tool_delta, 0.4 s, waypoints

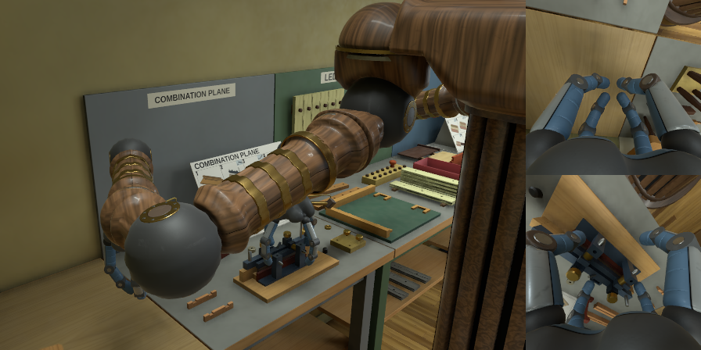R 81 641 1181, 0 100 0, -73 0 -68, 136, tips 0 -76 179, 73 0 179, 0 79 179, -74 0 179. L -251 558 865, 0 100 0, 99 0 13, 25, tips 0 22 179, 23 0 179, 0 -23 179, -22 0 179. Base. Camera 728, 0 33 94, 100 -1 0

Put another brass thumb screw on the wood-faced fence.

R500500498500500500491t500505500i498500500m500493500r503500500 L500500500500500500501t500500500i500500500m500500500r500500500 B500500500
